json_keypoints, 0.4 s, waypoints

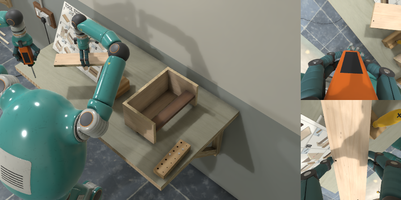R 474 82 209, 0 0 -100, -88 -47 0, 79, tips 0 -50 146, 12 46 146, -12 46 147. L 247 235 336, -1 -1 -100, 50 -87 0, 35, tips 0 26 144, 12 -26 146, -12 -26 146. Base. Camera -685 -941 1605, 57 32 -76, 46 -88 -3
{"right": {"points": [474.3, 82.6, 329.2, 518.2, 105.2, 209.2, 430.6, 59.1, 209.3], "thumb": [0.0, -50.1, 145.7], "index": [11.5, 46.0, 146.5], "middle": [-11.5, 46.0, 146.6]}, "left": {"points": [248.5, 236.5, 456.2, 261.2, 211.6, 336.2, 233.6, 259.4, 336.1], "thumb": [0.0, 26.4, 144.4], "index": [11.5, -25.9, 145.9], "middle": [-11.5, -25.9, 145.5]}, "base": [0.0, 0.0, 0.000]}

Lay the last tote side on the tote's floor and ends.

{"right": {"points": [497.7, -13.5, 410.0, 523.8, 19.6, 290.1, 472.3, -46.9, 290.0], "thumb": [0.0, -25.5, 142.9], "index": [11.5, 26.6, 144.5], "middle": [-11.5, 27.7, 144.7]}, "left": {"points": [248.1, 236.2, 457.1, 257.0, 218.0, 337.2, 237.1, 252.6, 337.1], "thumb": [0.0, -9.8, 127.3], "index": [11.5, 1.2, 136.7], "middle": [-11.5, 4.1, 133.9]}, "base": [0.0, -0.5, -0.001]}
